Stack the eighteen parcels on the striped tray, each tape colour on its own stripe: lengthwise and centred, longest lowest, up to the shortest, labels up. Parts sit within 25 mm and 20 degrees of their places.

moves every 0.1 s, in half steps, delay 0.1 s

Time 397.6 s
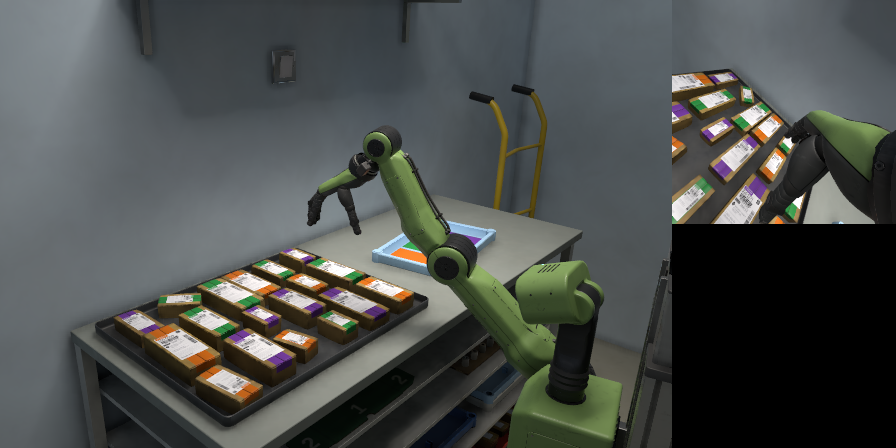C520 R503609560500600500412500548096t515488623i521606624m504606625r487607622e566618536

hold
B500500502
B500500509
B501500518
B501500527
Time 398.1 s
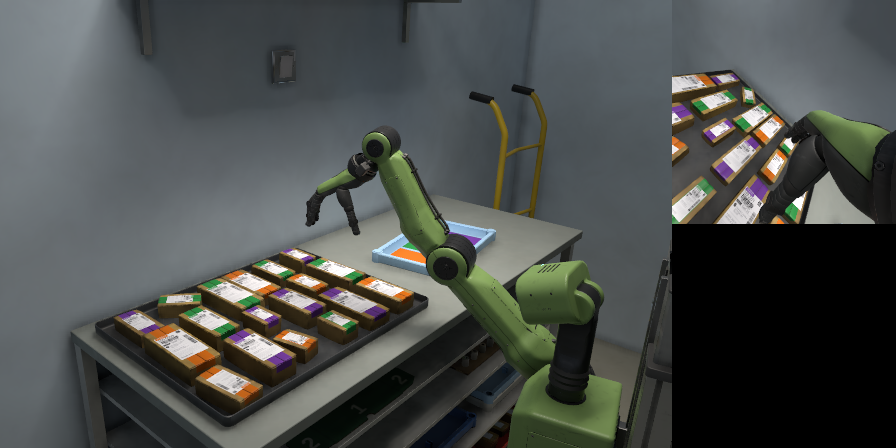C520 R501609558500600500412500547096t515488623i521606624m504606625r487607622e565618535

R499500498 B501500535
R499500498 B502500544
R498500497 B502500551
B502500558
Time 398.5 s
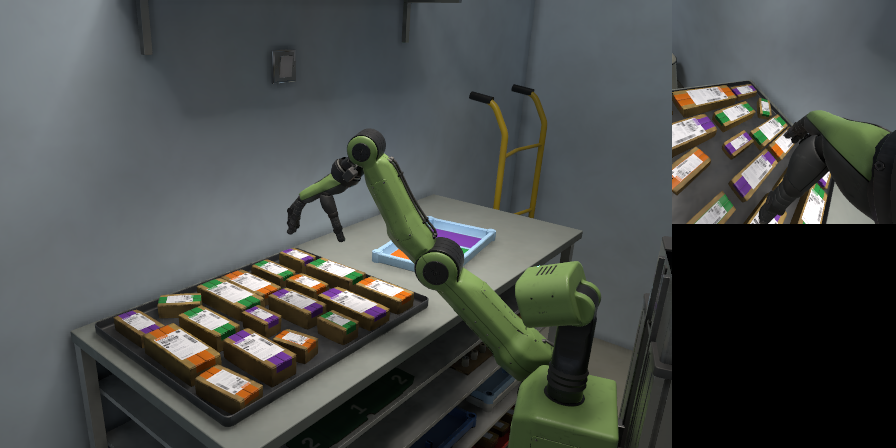C520 R491609544500600500407500537096t515488623i521606624m504606625r487607622e558618530

B502500564
B503500569
R499500498 B503500574
B503500578
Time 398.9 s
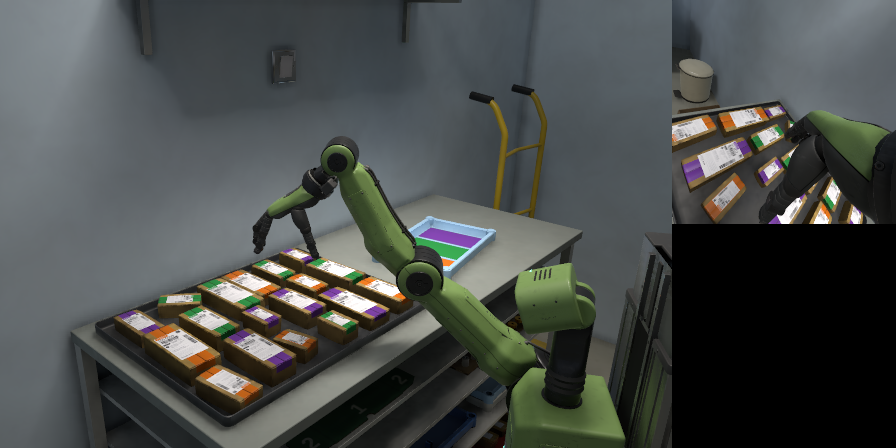C520 R479609522500600500402500521096t515488623i521606624m504606625r487607622e546618518

B503500581
B503500583
B503500585
B503500584
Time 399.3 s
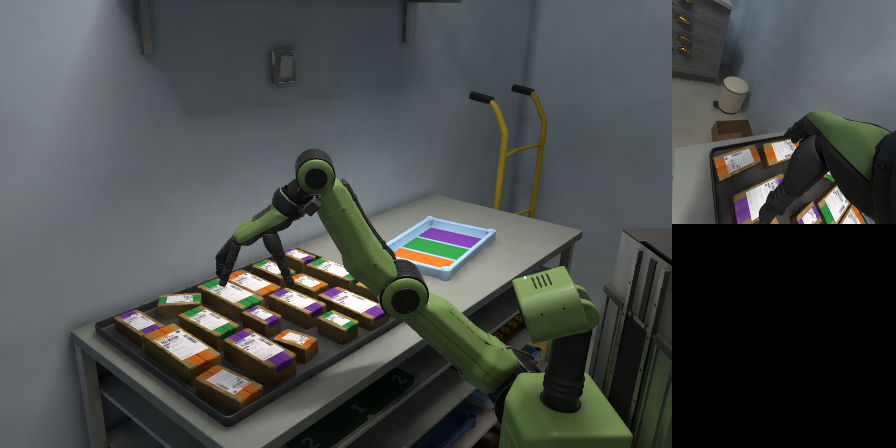C520 R468609483500600500400500494096t515488623i521606624m504606625r487607622e535618499

B503500584
B503500582
B503500580
B503500576
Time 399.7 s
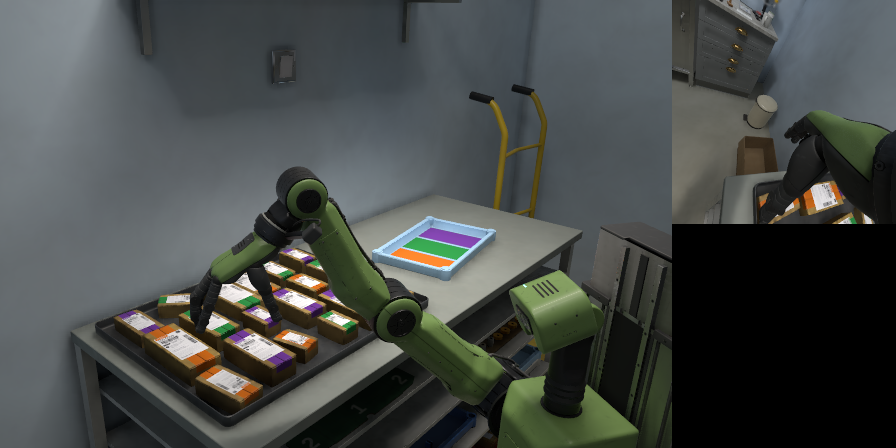C520 R467609446500600500405500470096t515488623i521606624m504606625r487607622e528618478

B503500571
B503500565
B503500559
B502500552
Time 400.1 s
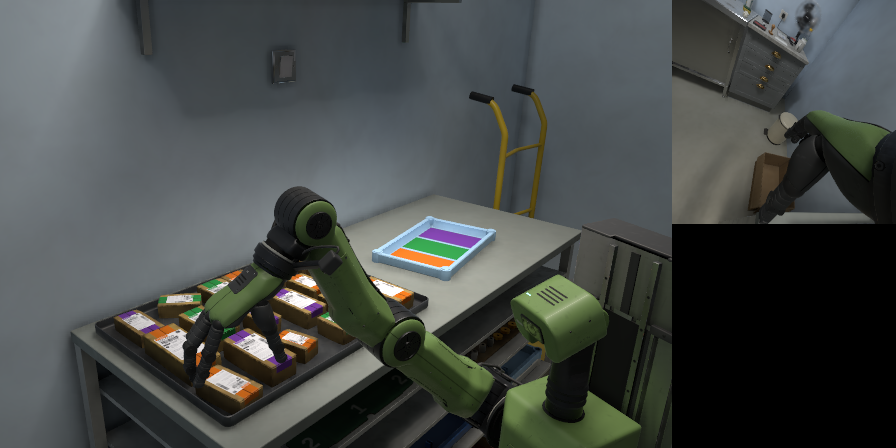C520 R473609416500600500413500451096t515488623i521606624m504606625r487607622e527618459

B502500545
R499498503 B501500537
B501500529
R499500503 B501500520
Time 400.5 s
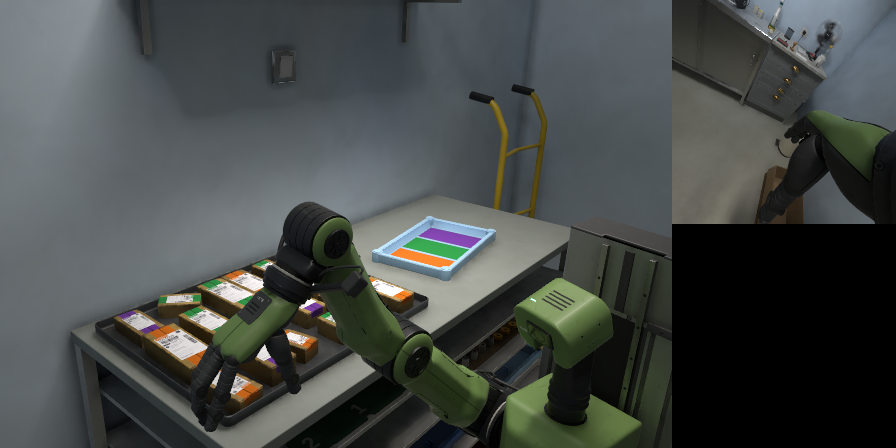C520 R480609398500600500420500440096t515488623i521606624m504606625r487607622e528618447

B501500511
R498502501
hold
hold
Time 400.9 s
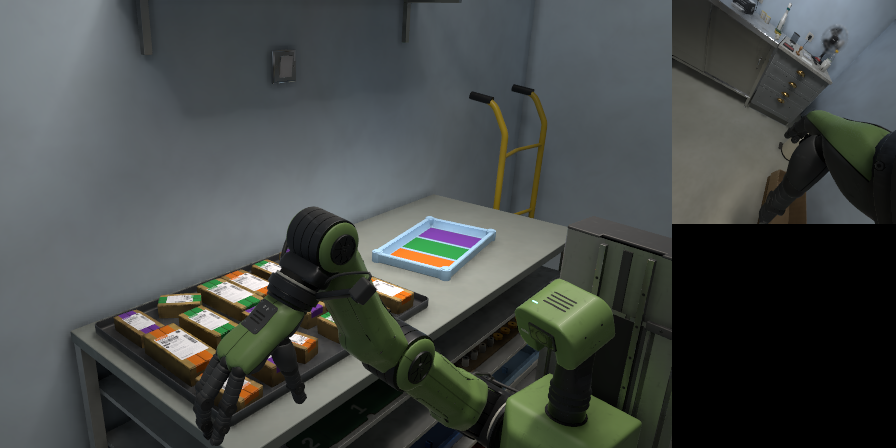C520 R482609394500600500422500438096t515488623i521606624m504606625r487607622e528618443

R500500500
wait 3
R500494500e500494500
R500488500e500488500
R500480500e500480500
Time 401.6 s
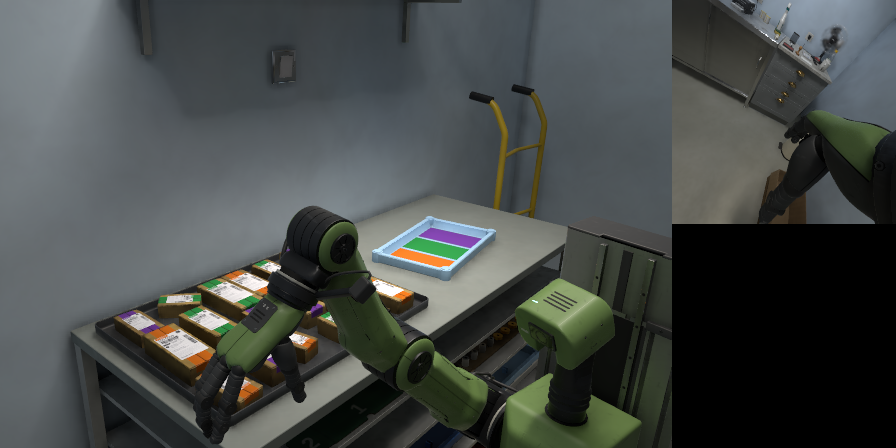C520 R482608395500600500421500438096t515488623i521606624m504606625r487607622e528618443

R500474500e500474500
R500466500e499466498
R500458500e501458502
R499454498e507448505
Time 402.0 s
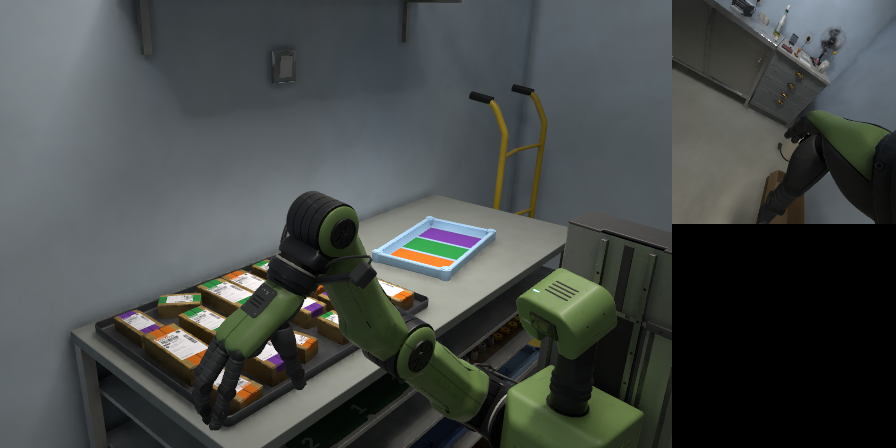C520 R482603395500600500421500438096t515488623i521606624m504606625r487607622e528612444

R499448498e517434514
R502446499e520430516
R502446499e516436512
R499454498e501454502
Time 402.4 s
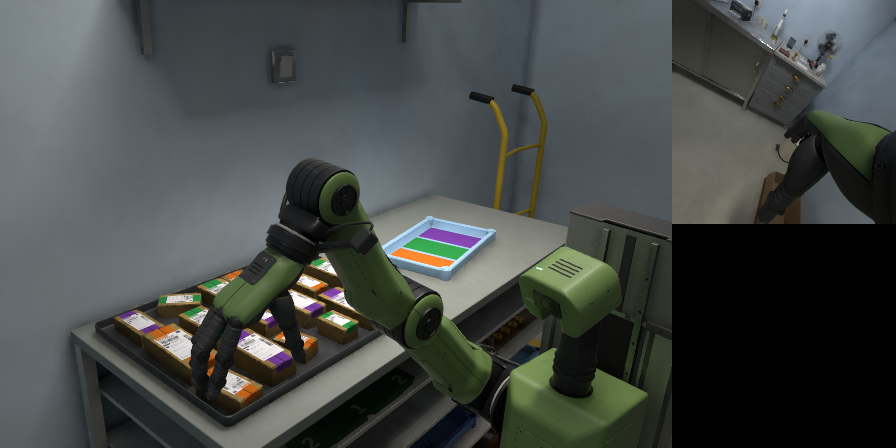C520 R482592395500600500421500438096t515488623i521606624m504606625r487607622e531599446

R499454498e497458499
R499452498e501452502
R500450500e504452503
R500452500e500456500
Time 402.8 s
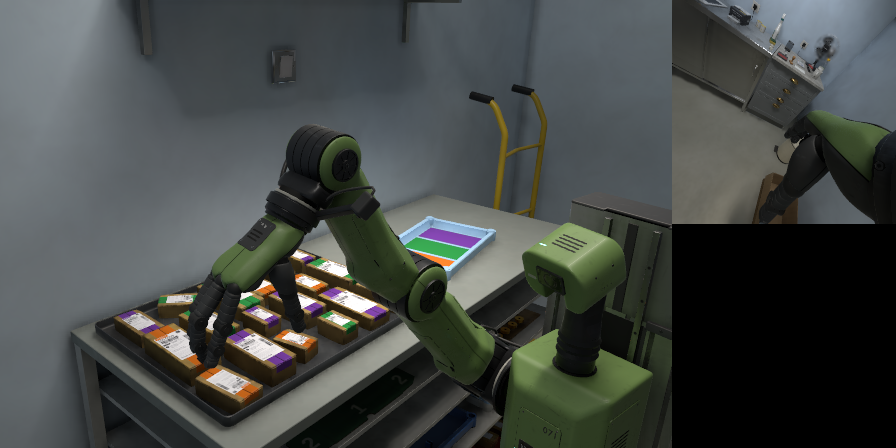C520 R482582395500600500421500438096t515488623i521606624m504606625r487607622e532589446

R499456498e497458499
R499454498e500456500
R500452500e501454502
R500450500e501452502
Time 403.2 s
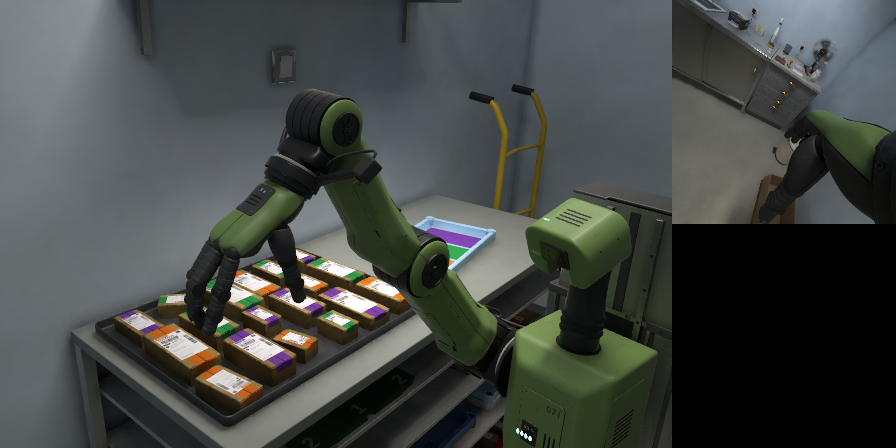C520 R482572395500600500421500438096t515488623i521606624m504606625r487607622e531579446

R500450500e504452503
R500452500e504450503
R500456500e496458497
R499454498e496458497
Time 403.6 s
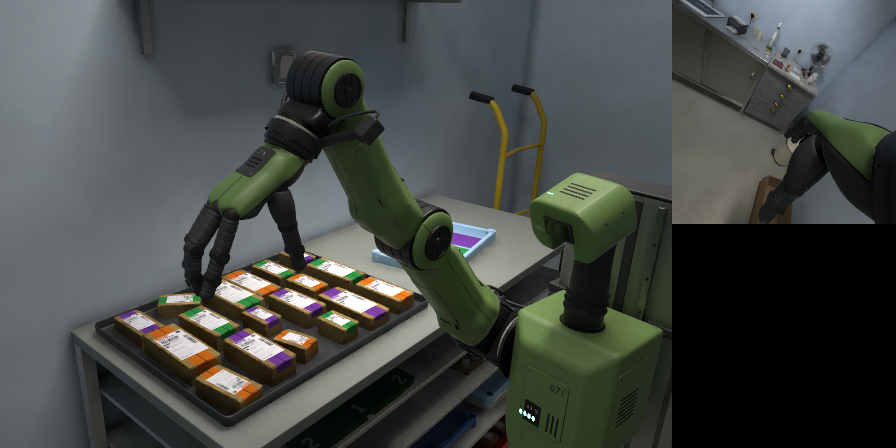C520 R482562395499600500421500438096t515488623i521606624m504606625r487607622e532568446

R499454498e501454502
R500450500e504450503
R502450499e503452501
R500452500e501454502
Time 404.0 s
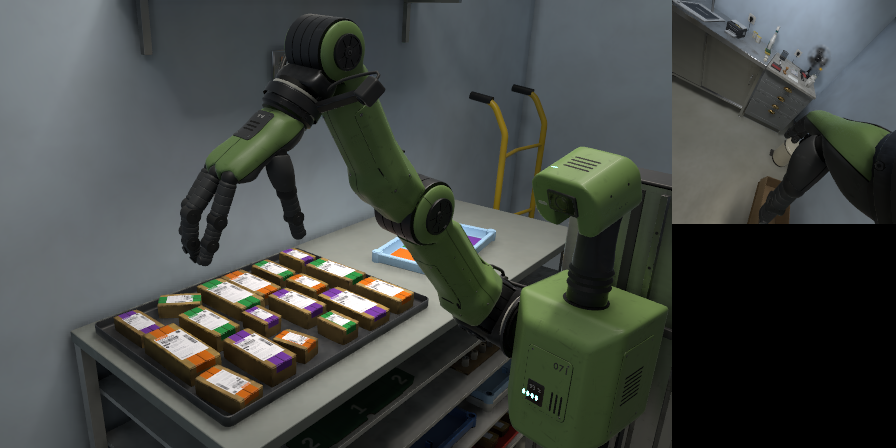C520 R482552395500600500421500438096t515488623i521606624m504606625r487607622e532559446

R499454498e500456500
R500454500e497458499
R500452500e501454502
R500450500e505450504
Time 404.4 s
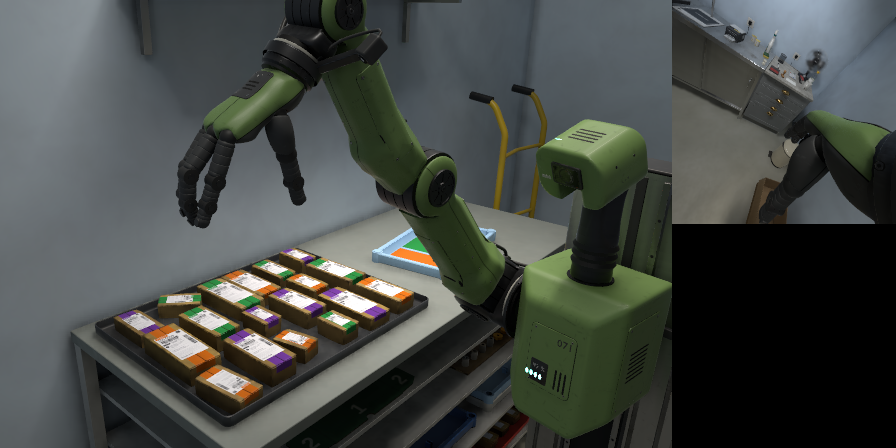C520 R482542395500600500421500438096t515488623i521606624m504606625r487607622e531549446

R500454500e499456498
R500454500e500454500
R499454498e500456500
R500452500e500456500
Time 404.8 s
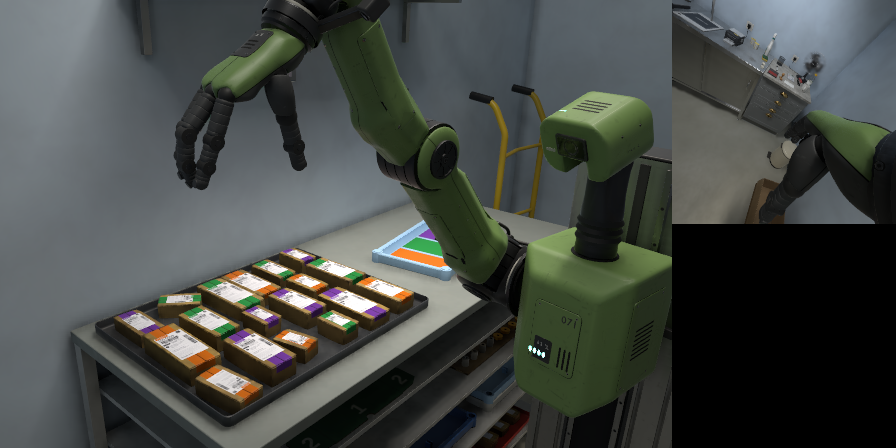C520 R482532395500600501421500438096t515488623i521606624m504606625r487607622e532539446

R500454500e500456500
R499452498e503452501
R500454500e497458499
R502458499e488472491
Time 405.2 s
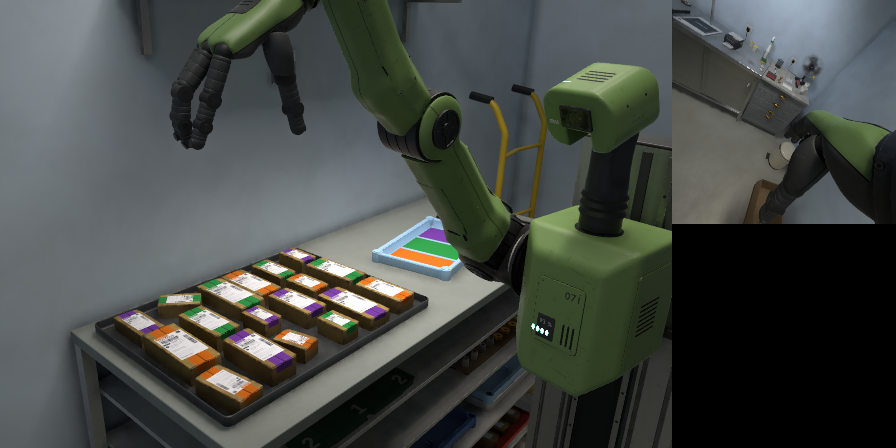C520 R482524395500600501421500438096t515488623i521606624m504606625r487607622e532529446

R499466498e476488481
R499476498e483488486
R500484500e495486496
R501488502e501488502
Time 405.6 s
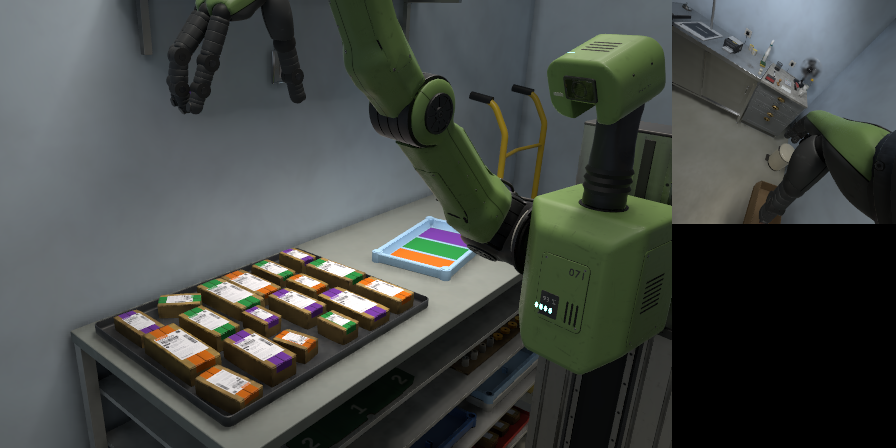C520 R481515395500600500421500438096t515488623i521606624m504606625r487607622e528524443

hold
hold
hold
hold
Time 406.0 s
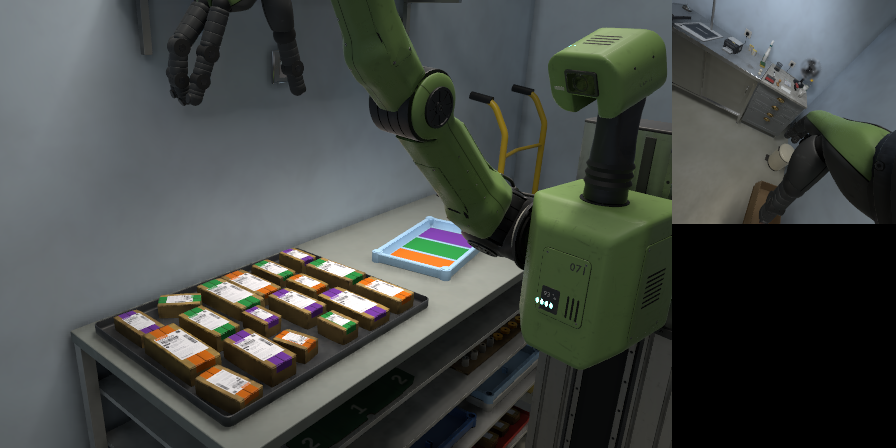C520 R482513395500600500421500438096t515488623i521606624m504606625r487607622e528523443

hold
R479508503497500502500t500504501i500496501m500496500r500496500
R456520506491502505500m500495500r500495500
R432534510489502509500i500494501m500495500r500495500
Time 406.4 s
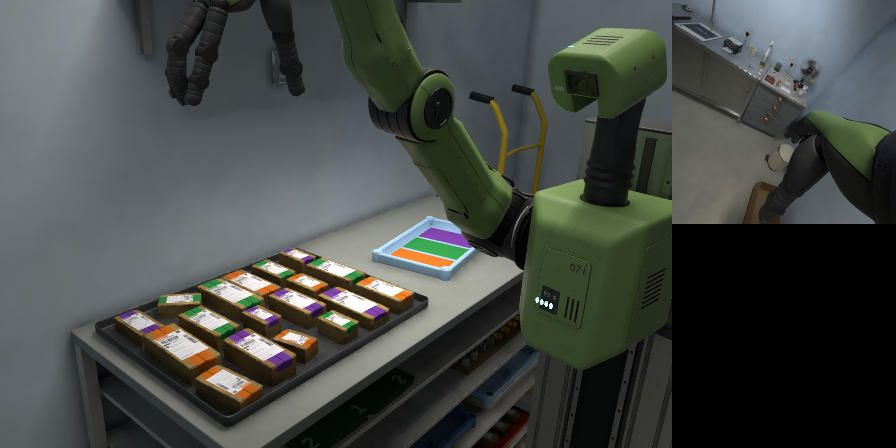C520 R480514395499600499421499438096t515489623i521605625m504606625r487606622e527524443

R424544515488504511500t500505500i500495500m500495500r500495500
R428550522487506514500t500503501i500499500m500499500r500496500
R436554529486508517500t500509501i500497500m500498500
R442562535486510517500t500503500i500499500
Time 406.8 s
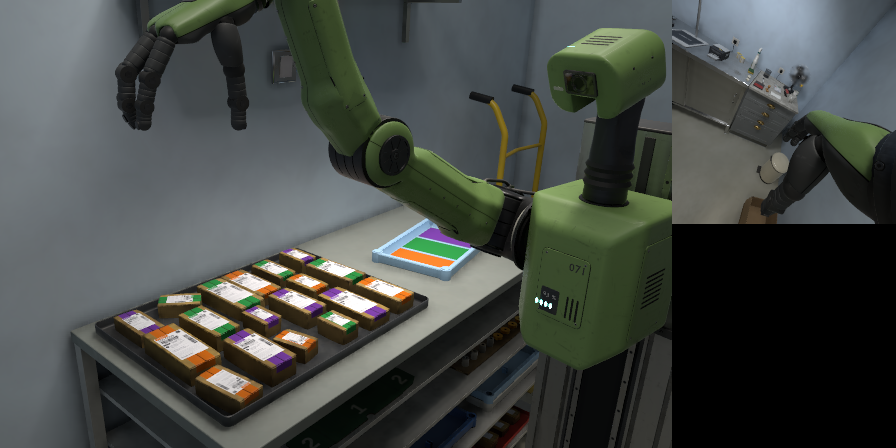C520 R467521397493599491420489440090t515494624i521598625m504600625r488600622e514541441

R445568537489510518500t500508501i500495501m500497500
R450572542490512519500t500497499i500501500m500498500
R455574546488514523500i500501500
R457576554487516526500
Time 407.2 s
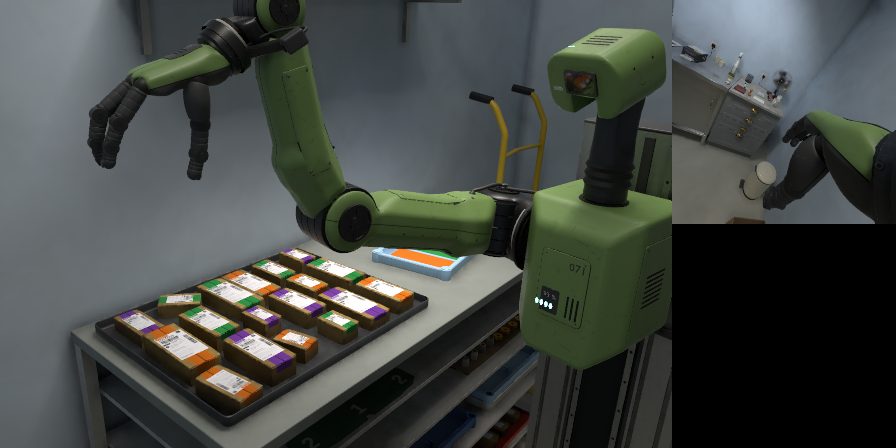C520 R453537405477596483419471449081t515501625i521595626m504597625r488598622e503565442

R459576557488518527500
R461578558489518529500
R466578558487518530500
R472578561487518530500
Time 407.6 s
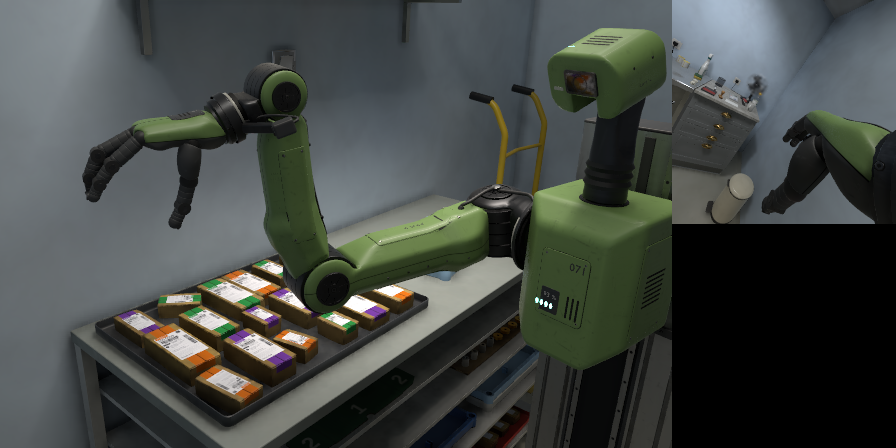C520 R443553417455587479421450463086t515496624i521597626m504597625r488598622e498593451

R474578565488518532500
R476580568490516531500
R479578569489512529500
R483572564491508525500
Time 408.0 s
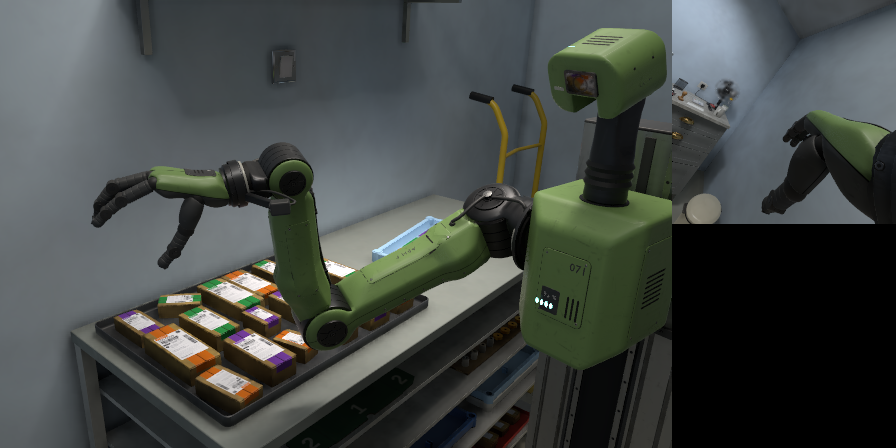C520 R437569430434572479432430478086t515496624i521597626m504597625r488598622e500619471

R487564562494504522500
R488556557496500518500
R489550554496498514500
R489546550499494510500
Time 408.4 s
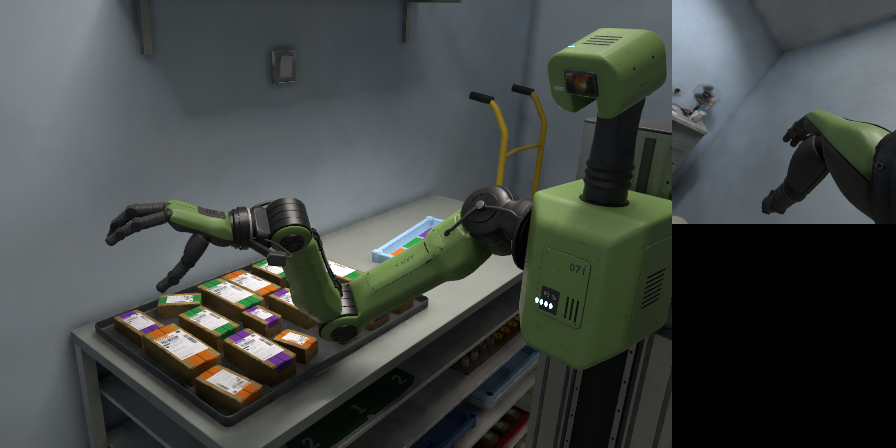C520 R433582444422558478444419484086t515496624i521597626m504597625r488598622e507631501

R490542547501492506500
R489542545504490503500
R486540545504488500500
R483540544504486495500
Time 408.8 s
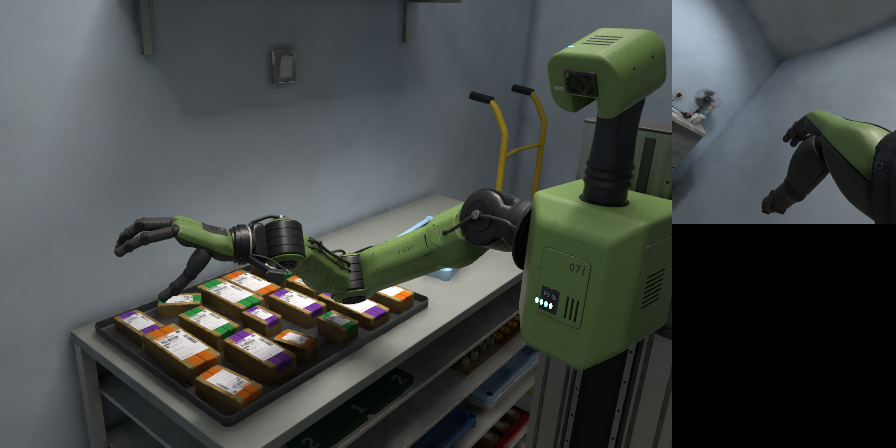C520 R431591454420554474450416481086t515496624i521597626m504597625r488598622e513624528

R480542543507486492500
R474546544510482485500
R469552547514480481500
R467552548516478475500
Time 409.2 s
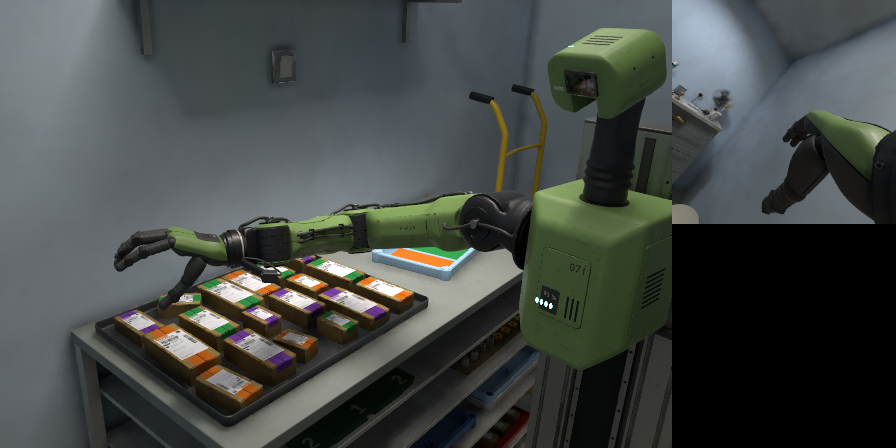C520 R428599462425558469448419473086t515496624i521597626m504597625r488598622e516602547

R468552545517478472500
R472550543516480471500
R477548545517482470500
R482548546517484470500
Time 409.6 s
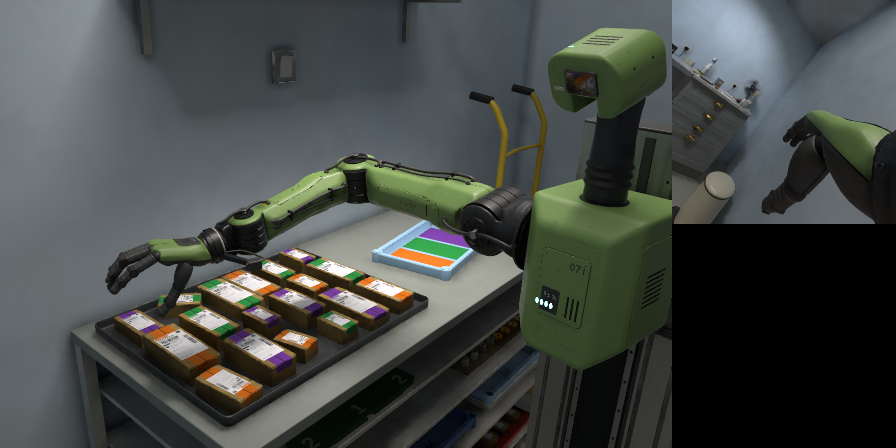C520 R421613473445576466440435454086t515496624i521597626m504597625r488598622e515577550

R488548548517484470500
R493546550517486470500
R499546551519486469500
R504546553519486469500
